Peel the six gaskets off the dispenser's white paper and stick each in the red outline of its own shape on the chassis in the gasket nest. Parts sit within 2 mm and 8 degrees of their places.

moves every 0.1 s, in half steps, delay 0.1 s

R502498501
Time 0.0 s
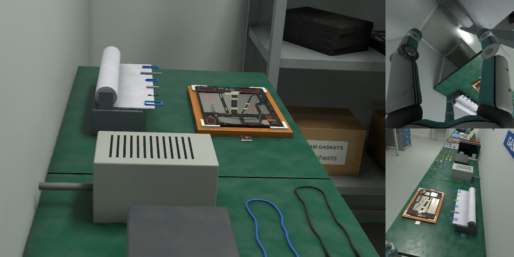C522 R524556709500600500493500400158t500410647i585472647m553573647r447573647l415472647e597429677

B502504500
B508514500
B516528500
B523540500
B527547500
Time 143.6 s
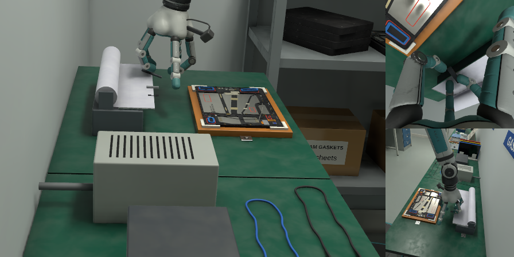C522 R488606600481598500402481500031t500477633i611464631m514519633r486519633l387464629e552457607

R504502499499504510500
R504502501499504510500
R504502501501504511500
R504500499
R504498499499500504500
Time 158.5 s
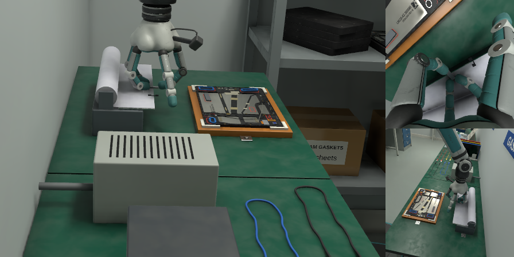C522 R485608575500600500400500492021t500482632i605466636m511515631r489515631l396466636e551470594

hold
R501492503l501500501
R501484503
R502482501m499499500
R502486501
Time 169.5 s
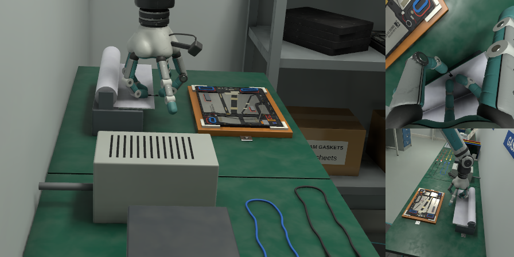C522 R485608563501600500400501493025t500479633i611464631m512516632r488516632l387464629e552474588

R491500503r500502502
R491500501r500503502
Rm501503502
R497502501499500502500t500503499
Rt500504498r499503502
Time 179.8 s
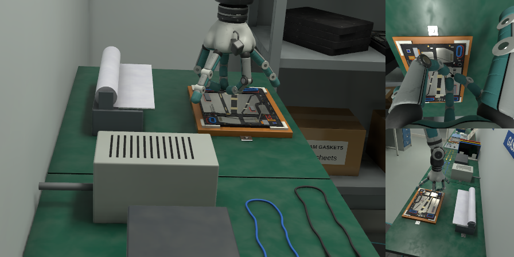C522 R525604566498600499443500582015t500485632i611464630m510513633r491512632l388464630e562449585

R593508512500584500500
R579520510500564500500
R561536508500540500500
R540540507500520500500
R521530505500508500500
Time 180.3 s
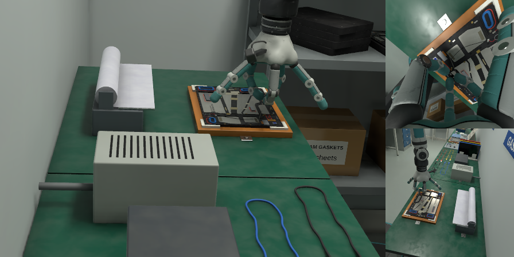C522 R545611568498600500497500600015t500485632i611464630m510513633r491512632l388464630e566448580

R512516502
R506508500
R504504501
hold
hold
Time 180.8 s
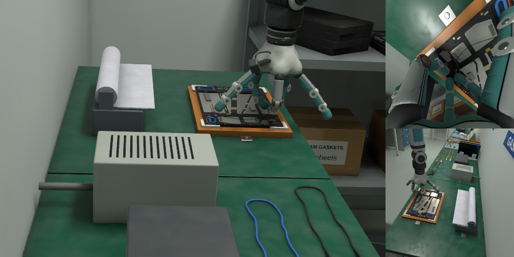C522 R547615568498600500499500600015t500485632i611464630m510513633r491512632l388464630e565452578

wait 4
R499506502
R499512502
R499514502
R500510500
R502508501
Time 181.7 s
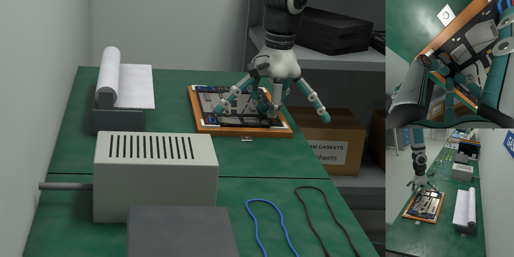C522 R547617568498600500499500600015t500485632i611464630m510513633r491512632l388464630e564454577

R504504501
R501502503
R501502503i500500499
hold
hold
hold
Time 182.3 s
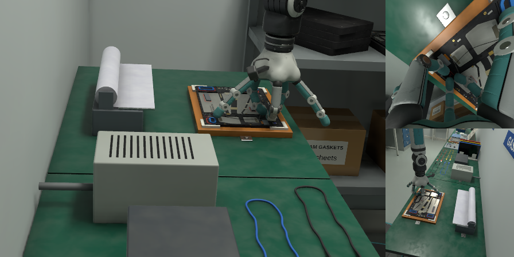C522 R547618568498600500499500600015t500485632i610465631m510513633r491512632l388464630e563455577

Rt500501500m499499500r501500500
Rt500501500i501500499m500499500r500499500
Rt500499500m500501500r500501500
Rm501501500r499501500
Rt500498500m501502500r499502500
Rt500497500m502502500
Rt500495501m503504501r497505501
Rt500494501m503505501
Rm503504501r496505501
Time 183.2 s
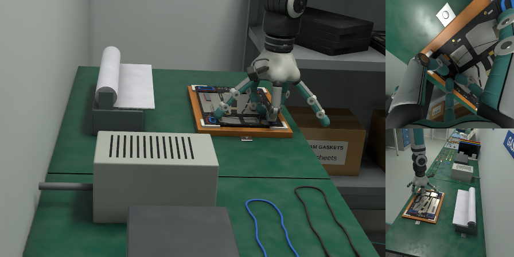C522 R547618568498600500499500600020t500483631i609465631m512515632r490513631l388464630e563455577

Rm503503501r497504501
Rt500498502r498503502
Rt500497502i503499498m500501501l499500500
Rt500501500m499500499r500500501
Rt500502499i501499500m498498499r501499499l503501503
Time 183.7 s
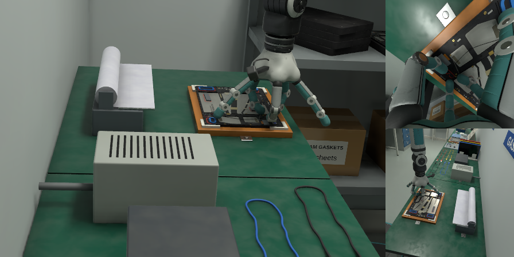C522 R547618568498600500499500600027t500479632i611464630m514518632r488517632l387463629e563455577

Ri499500502m498498499
Rt500502499i498500503m498498499r502498499l504501503
Rt500502499i495502505m498498499l505501504
Rt500503499m498498499r502498499l506502505
Rt500503499i495502504m498497499r502498499l506502505
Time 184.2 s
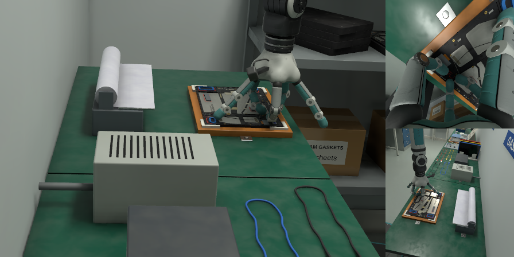C522 R547619568498600500499500600021t500483630i609465633m512516631r490515630l392465634e563455577

Rt500496503i504499497m501501502r498502503l494498495
Ri506498495
Ri507497493
Ri504498496r498503502
Ri503499497
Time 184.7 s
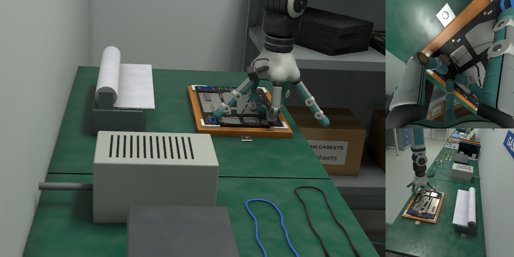C522 R547618568498600500499500600022t500481631i611464631m512516632r489515631l388464630e563455577

Rt500498502i501500499r498503502
R504500501500502500500r498503502
R504496501500506500500t500497502
R502494501502508501500
R502496501502510501500
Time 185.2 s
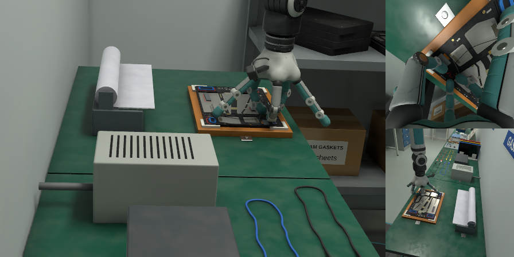C522 R547618568498600500502500600026t500479633i612464629m512516632r488517633l388463630e564455577

R502496501502510501500t500501500r500499500
R504498501504510501500
R504498499504512501500r501499499
R504498499502512501500t500501499
R502498501502510501500
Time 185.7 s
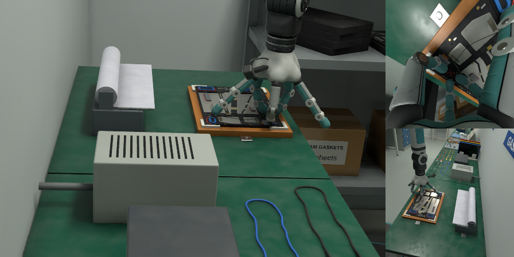C522 R547618568497600504512497599026t500479633i612464629m512516632r488517633l388463630e564455576

R502498501502508501500
hold
hold
hold
hold
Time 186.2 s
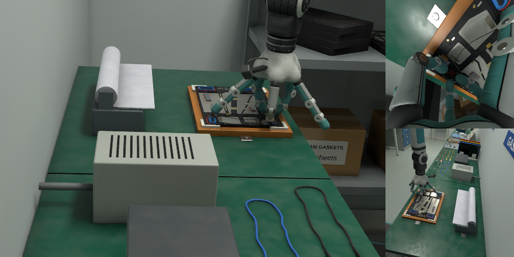C522 R547618568497600505516496599025t500480632i612464629m512516632r488517632l388463630e565455575

hold
hold
hold
hold
hold
hold
